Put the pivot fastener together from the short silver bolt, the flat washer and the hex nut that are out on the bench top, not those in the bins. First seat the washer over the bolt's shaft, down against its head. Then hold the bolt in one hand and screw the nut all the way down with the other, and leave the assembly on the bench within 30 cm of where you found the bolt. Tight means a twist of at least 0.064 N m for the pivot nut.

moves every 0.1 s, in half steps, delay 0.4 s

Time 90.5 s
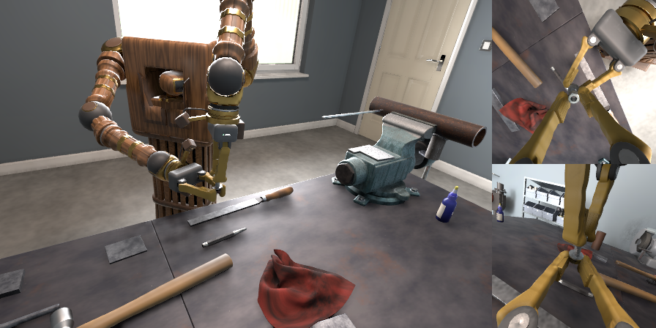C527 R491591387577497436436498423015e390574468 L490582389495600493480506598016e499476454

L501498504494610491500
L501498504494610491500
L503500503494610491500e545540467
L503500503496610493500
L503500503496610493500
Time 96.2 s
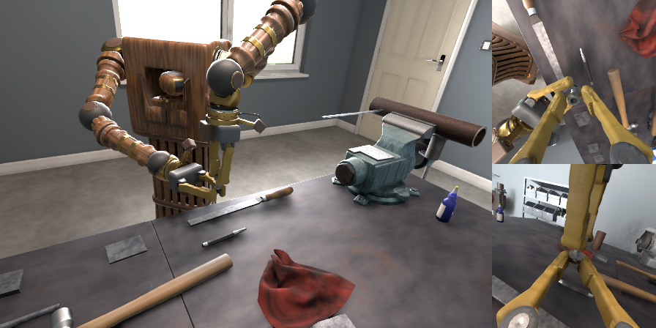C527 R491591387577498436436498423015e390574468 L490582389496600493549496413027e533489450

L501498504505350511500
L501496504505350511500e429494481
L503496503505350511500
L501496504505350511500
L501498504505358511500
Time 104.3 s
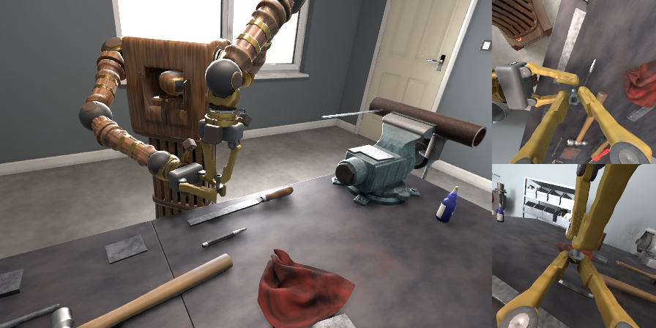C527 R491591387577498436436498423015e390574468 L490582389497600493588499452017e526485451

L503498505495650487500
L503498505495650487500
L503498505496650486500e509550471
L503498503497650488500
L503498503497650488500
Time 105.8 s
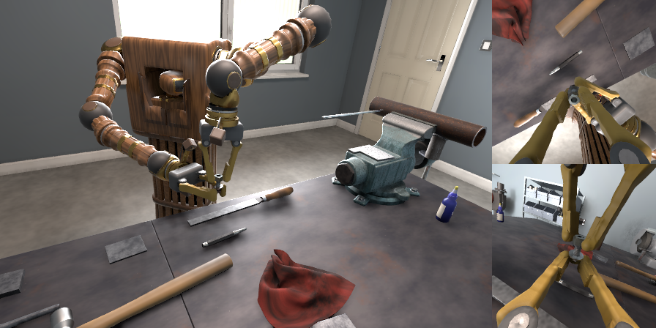C527 R491591387577498436436498423015e390574468 L490582389497600492403496477017e543501448

L501498504502402508500
L501498504503370510500
L501498504503356512500
L501496504503350512500
L501496504503348512500e452482482
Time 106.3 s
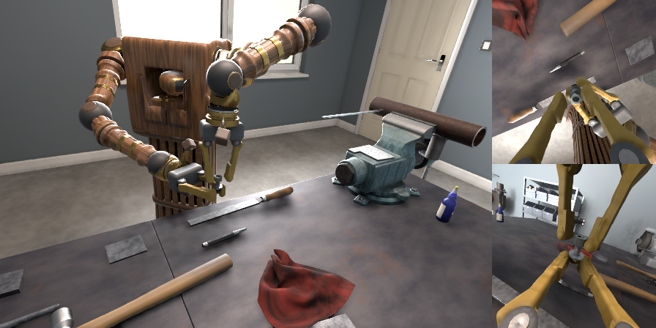C527 R491591387577498436436498423015e390574468 L490582389497600492408495462027e543501448

L501496504503348512500
L501498504505348511500
L501498504503348512500
L501498504503348512500
L501496504503348512500e438482483
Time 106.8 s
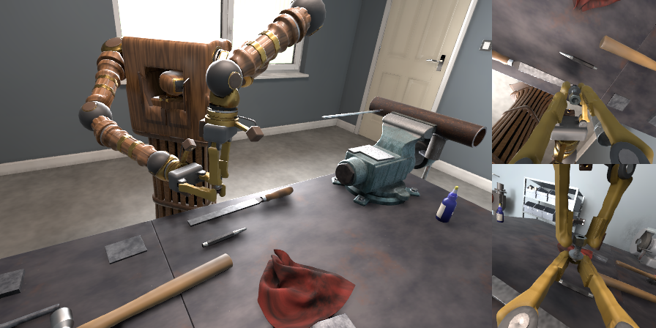C527 R491591387577498436436498423015e390574468 L490582389497600492490492401027e538494449

L501496504503348512500
L501496504503348512500
L501498504503348512500
L501498504503348512500e431490481
L501498504503348512500
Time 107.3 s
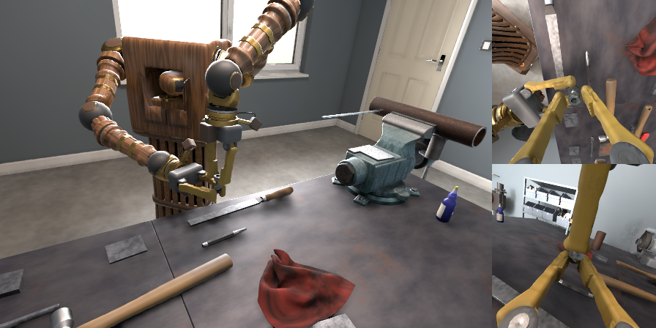C527 R491591387577498436436498423015e390574468 L490583389497600493574497433027e531488450

L501498504503348512500
L501498504503348512500
L501498504503348512500
L501496502503356512500e428508479
L501496502502394508500
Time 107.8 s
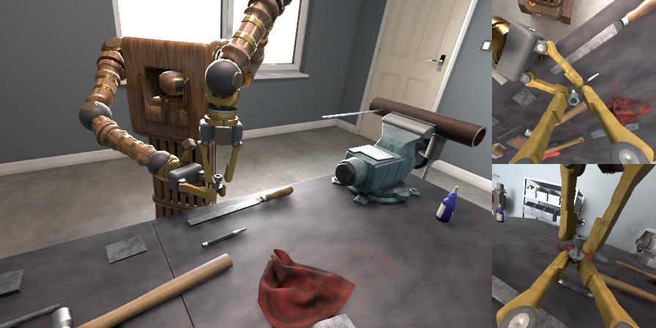C527 R491591387577498436436498423015e390574468 L490583389498600493596504529027e520481452

L501496502502438506500
L503498503
hold
hold
hold
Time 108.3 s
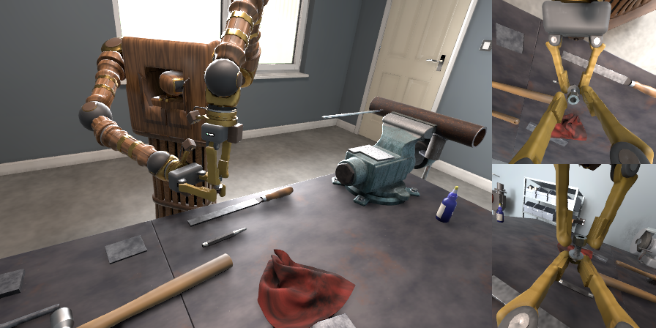C527 R491591387577498436436498423015e390574468 L490582389498600492531508595027e507477453

L501498504499506498489
L501498504499518498500
L501498504498560494500
L502500506498602492497
L502498506497638488500e553542467
L503498503497654488500
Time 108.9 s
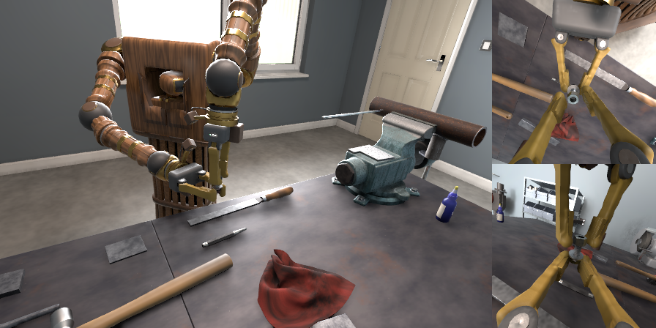C527 R491591387577498436436498423015e390574468 L490582389497600492529508595018e507477453

L503498503497660488496
L503498503497660488508
L503498503495660489500
L503498503495662489500e551558466
L503498503495662489500
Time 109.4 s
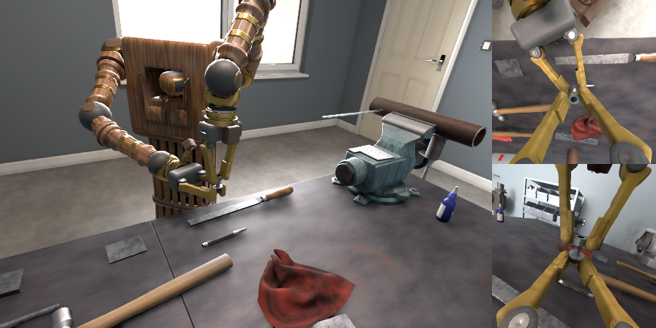C527 R491591387577497436436498423015e390574468 L490582389498600493580506559016e515479452

L503498503495662487500
L503498505495662487500e537560468
L503498505496662486500
L503498505496660486500
R497492513 L503500503497660488500
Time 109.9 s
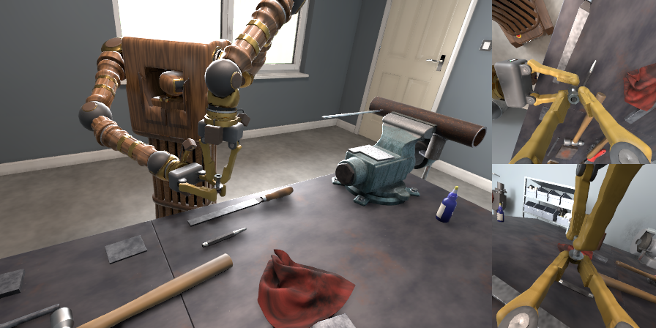C527 R491591387577498436436497423015e390574468 L490583389497600493584498446016e530487450

L503498503497660488500e517556471
L503498505497662488500
L505498505495662489500
L505498505495662489500
L503498503495662487500e499542473
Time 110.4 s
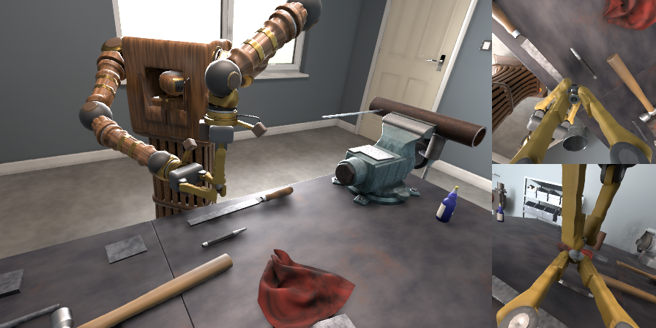C527 R491591387577498436436498423015e390574468 L490583389498600493502493400016e537493449

L503498503496662486500
L503498503496662486500
L503498505497654488500
L503498505497614490500
L503498505498566494500
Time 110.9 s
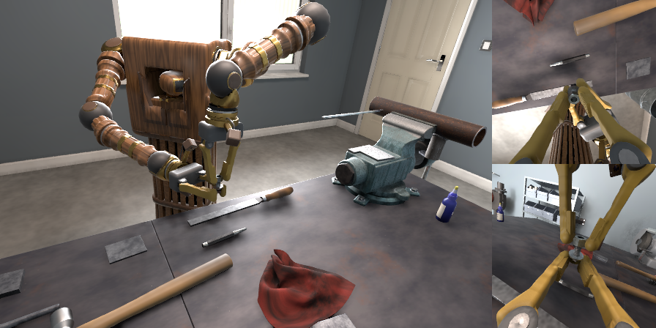C527 R491591387577498436436498423015e390574468 L490583389497600492407495463017e543502448

hold
hold
hold
hold
L501498504500500500500
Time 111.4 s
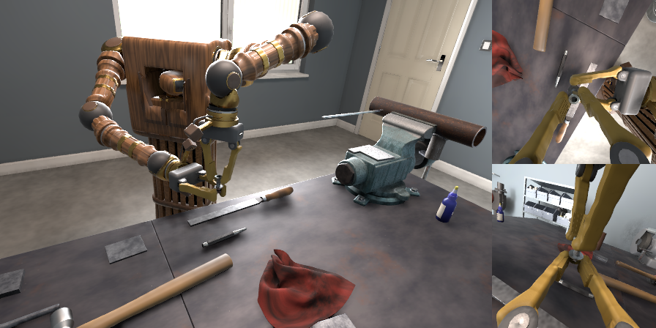C527 R491591387577498436436498423015e390574468 L490583389497600493409501541016e545505447

hold
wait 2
L502498506500492500510
L503498505500478500500
L501498504501440504500
L501498504502398508500
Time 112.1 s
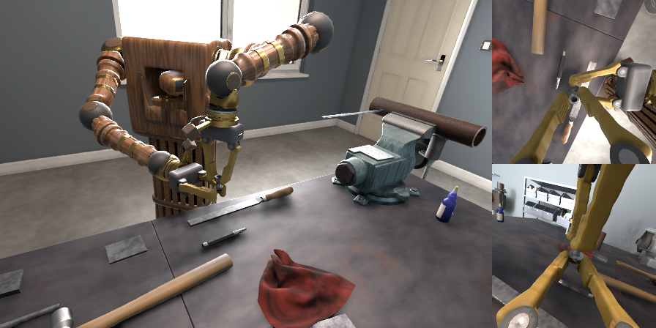C527 R491591387577498436436498423015e390574468 L490583389497600493411501545016e545505447

L501498504503364512500e462488481
L503498503503348512500
L501498504503344512500
L501496504503342512500e456482481
L501498504503340512500
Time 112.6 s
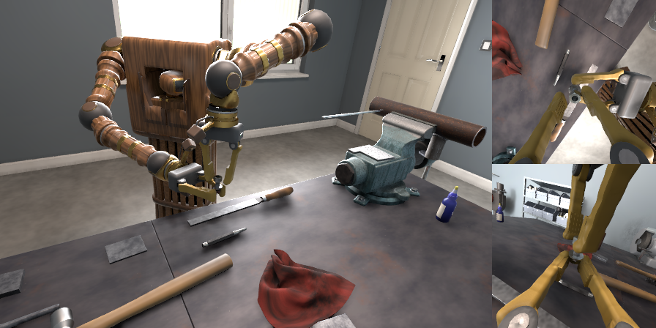C527 R491591387577498436436498423015e390574468 L490583389498600493402499522027e544503447

L502498506503340512500
L503498505503340512500
L501496504503340512500e448480483
L501496504503340512500
L501498504503342512500
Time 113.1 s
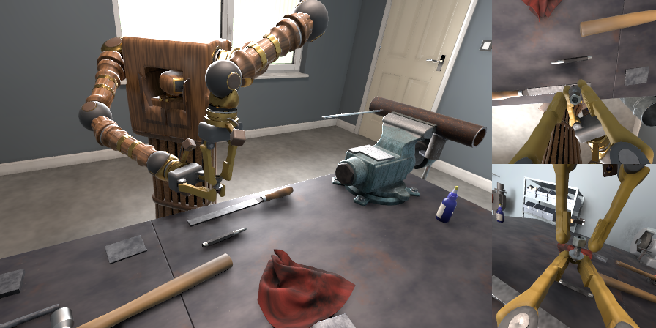C527 R491591387577498436436498423015e390574468 L490583389497600493432493427027e541498448

L503498503503342512500
L501496504503342512500
L501496504503340512500e431484483
L501496504503340512500
L501498504503340512500
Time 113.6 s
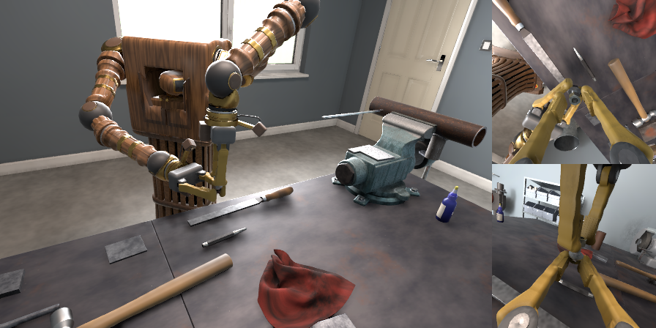C527 R491591387577498436436498423015e390574468 L490583389498600493533494406027e534490449

L501498504503342512500
L501498504503342512500
L501498504503342512500e423498481
L501498504503342512500
L501498502503342512500
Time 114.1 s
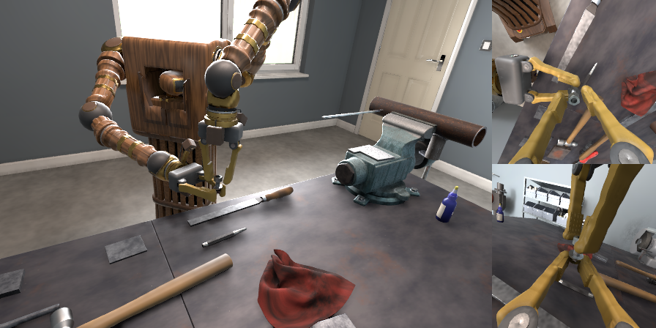C527 R491591387577498436436498423015e390574468 L490583390498600493600502496027e520481451

L501498502503342512500
L501498502503348512500
L501496504502388508500e445518479
hold
hold
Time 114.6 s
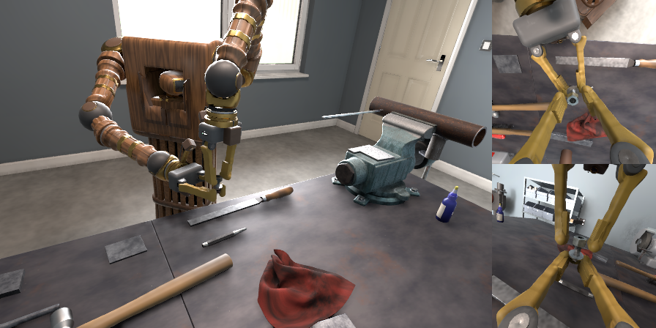C527 R491591387577498436436498423015e390574468 L490583390498600493560507580027e509478453

hold
hold
hold
L501498502498506501489
L501498502498518499500
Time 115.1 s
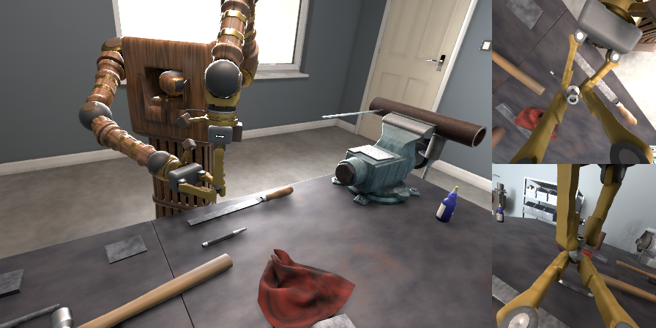C527 R491591387577498436436498423015e390574468 L490583389498600493494507600027e501476454

L501498502499558496500
L503500503498600492500
L503498503497634490500
L503498503495650489500
L501498504495656489500e564542467
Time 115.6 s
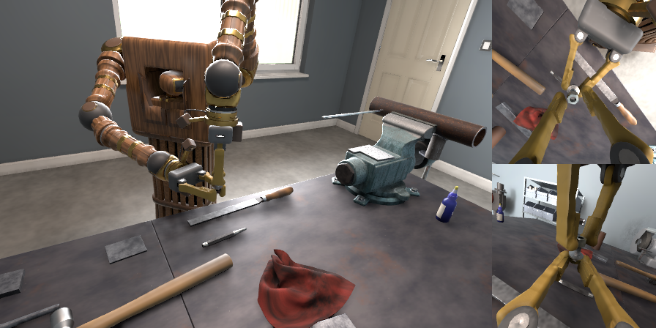C527 R491591387577498436436498423015e390574468 L490583389498600493496507600027e501476454

L501498504495658489500
L503498503497658488496
L503498503496658486500
L503498503497658488500e555556465
L501498504495658489500
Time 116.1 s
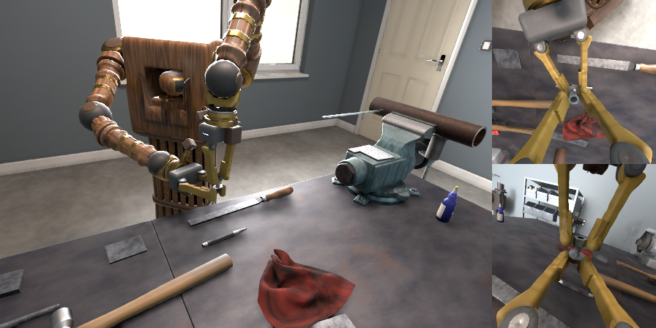C527 R491591387577497436436498423015e390574468 L490583389498600493571507570018e511478453

L503498503497658488500
L503498505497658488500e543562468
L503498505497658488500
L503498505497660488500
L503498503497660488500
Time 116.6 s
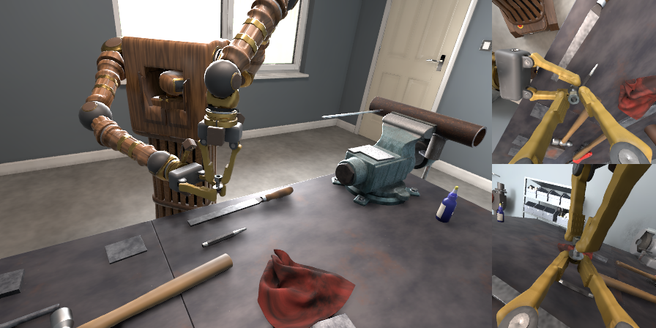C527 R491591387577498436436498423015e390574468 L490583389498600493596500471018e524484451

L503498503495654489500e519554470
L503498503496626491500
L505498505496596493500
L505498505498570494500
L503498505498558494500
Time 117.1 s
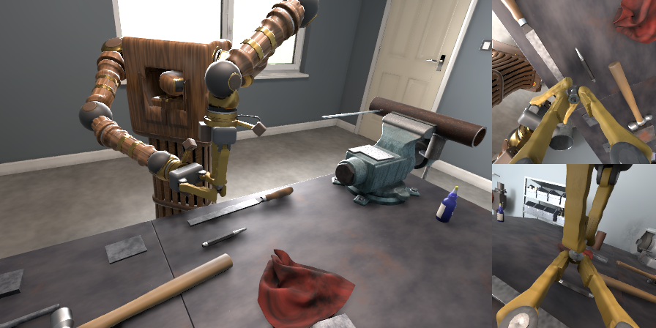C527 R491591387577498436436498423015e390574468 L490583389498600493509493401018e536493449

L503498503498554494500
L503498503498558494500
L503498503498584494500e493532473
L503498505497614490500
L503498505497640488500
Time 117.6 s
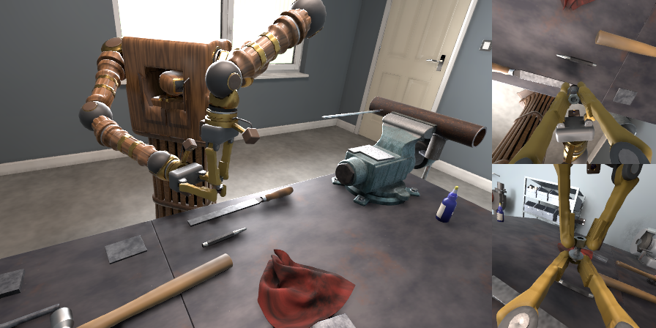C527 R491591387577498436436498423015e390574468 L490583389498600493449492414018e540497448

L503498505497652488500e497540474
L503498505496656486500
L503500503497650488500
L503498503497610490500
L503498503498564494500
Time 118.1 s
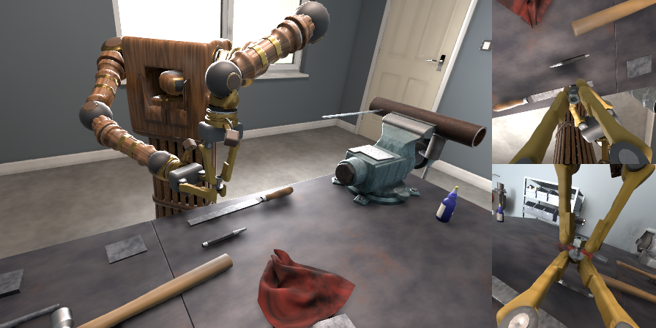C527 R491591387577498436436498423015e390574468 L490583389498600492410494456018e542500448

hold
hold
hold
hold
L499498504500500500500
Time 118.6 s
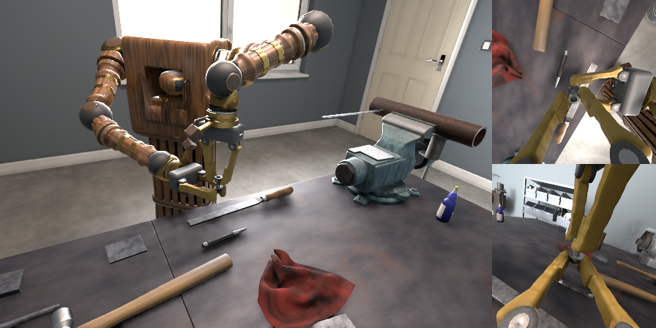C527 R491591387577498436436498423015e390574468 L490583389497600492409501542018e545504447

hold
hold
hold
hold
L503498505500498500510
L503498505500494500509
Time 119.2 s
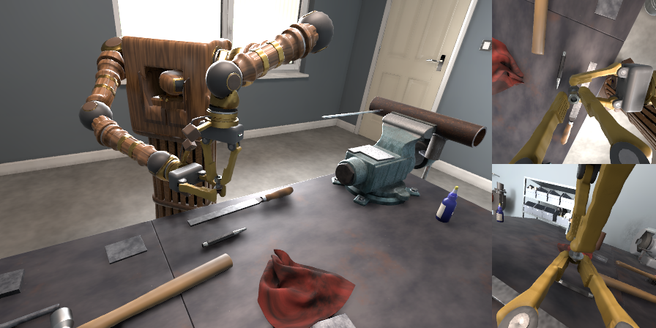C527 R491591387577498436436498423015e390574468 L490583389497600492410501544018e545504447

L503498505500482500500
L503498505503442503500
L503498503504400507500
L503498503503368510500e462488481
L503498503503352510500
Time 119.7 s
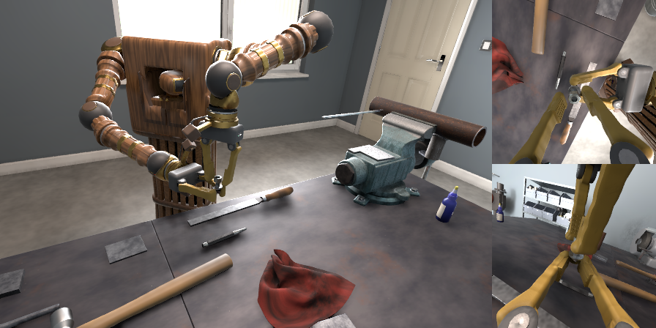C527 R491591387577498436436498423015e390574468 L490583389497600492410501543027e545504447

L501498504503346510500
L501496504503344512500
L501496504503344512500e454482481
L501496504503344512500
L501498504503344512500
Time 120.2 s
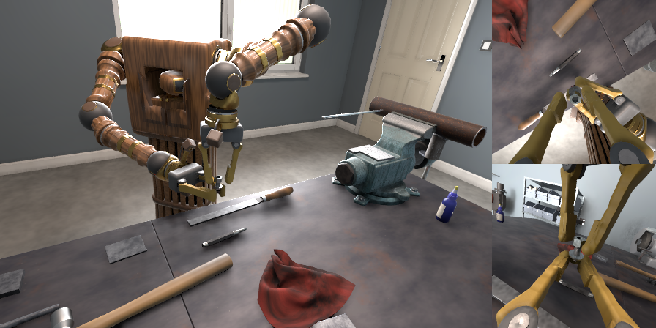C527 R491591387577498436436498423015e390574468 L490583389498600493404496473027e543501448

L501498504503342512500e448482483
L501498504503342512500
L501496504503344512500
L503498503503344510500
L501496504503344510500e435482482
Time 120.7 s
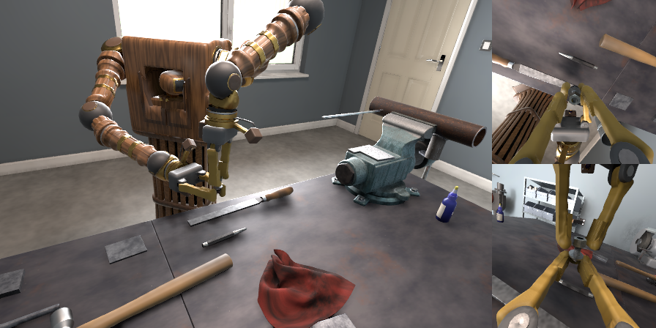C527 R491591387577498436436498423015e390574468 L490583389498600493477493403027e538495448

L501498504503344510500
L501498504503344512500
L501498504503344512500
L501496504503344512500
L501496504503344512500
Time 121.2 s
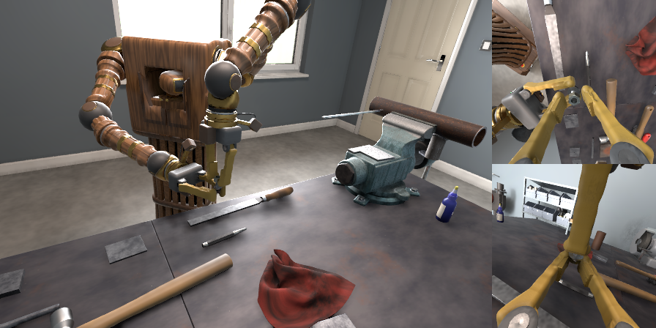C527 R491591387577498436436498423015e390574468 L490583389498600493574497432027e529487450

L501496504503344512500e423498483
L501498504503344510500
L501498504503344510500
L501498504503344510500e423510481
L501498504503344512500
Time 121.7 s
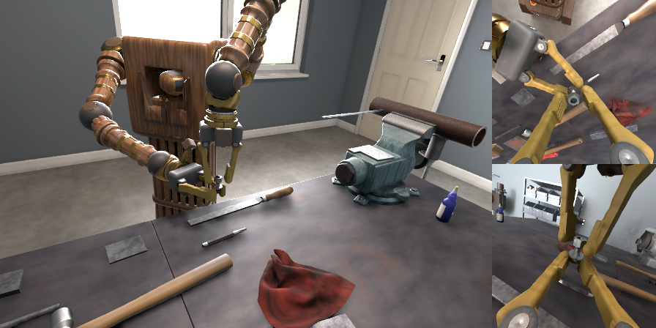C527 R491591387577498436436498423015e390574468 L490583389498600493591505541027e515479452

L501498504503344512500
L501498502503352512500
L501498502502392508500
L501498502501438504500
hold
